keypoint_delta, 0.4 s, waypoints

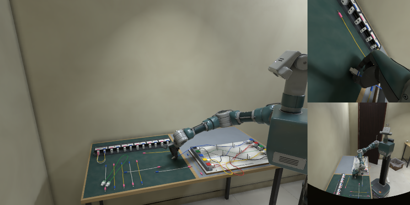R 126 728 1129, 19 98 8, -42 1 91, 6, tips 15 32 124, 16 61 126, 7 44 74, -10 40 66, -21 39 60. Base. Camera 745, -1 29 96, 100 2 0

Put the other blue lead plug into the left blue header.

R500500500497499505502499495t501513496i502486495m500500497r500500497l500500498 B500500500
